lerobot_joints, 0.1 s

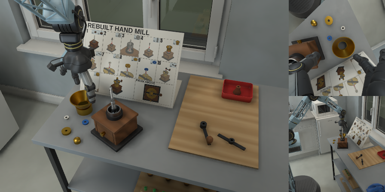R joints -8 38 7 95 -6 47 -38, 750 151 131, 0 0 -100, 58 82 0, 105, tips 0 -65 176, 30 125 157, 0 63 178, -30 124 157. Torso joints 520. Base. Camera 107 -351 769, 70 28 -66, 35 -94 -3
{"j1.pos": -7.6, "j2.pos": 37.7, "j3.pos": 6.7, "j4.pos": 95.2, "j5.pos": -5.7, "j6.pos": 47.5, "j7.pos": -38.1, "grip.pos": 69, "thumb_x.pos": 0.0, "thumb_y.pos": -65.3, "thumb_z.pos": 175.7, "index_x.pos": 30.3, "index_y.pos": 124.7, "index_z.pos": 156.7, "middle_x.pos": 0.0, "middle_y.pos": 63.3, "middle_z.pos": 178.0, "ring_x.pos": -30.3, "ring_y.pos": 124.4, "ring_z.pos": 157.2, "t1.pos": 519.8, "forward.pos": 0.0, "left.pos": 0.0, "turn_left.pos": 0.0}

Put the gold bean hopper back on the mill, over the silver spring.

{"j1.pos": -7.1, "j2.pos": 39.9, "j3.pos": 9.5, "j4.pos": 93.8, "j5.pos": -8.3, "j6.pos": 46.3, "j7.pos": -46.1, "grip.pos": 70, "thumb_x.pos": 0.0, "thumb_y.pos": -66.1, "thumb_z.pos": 175.6, "index_x.pos": 30.3, "index_y.pos": 124.8, "index_z.pos": 156.6, "middle_x.pos": 0.0, "middle_y.pos": 63.8, "middle_z.pos": 178.0, "ring_x.pos": -30.3, "ring_y.pos": 124.2, "ring_z.pos": 157.9, "t1.pos": 519.9, "forward.pos": 0.1, "left.pos": 0.0, "turn_left.pos": 0.0}
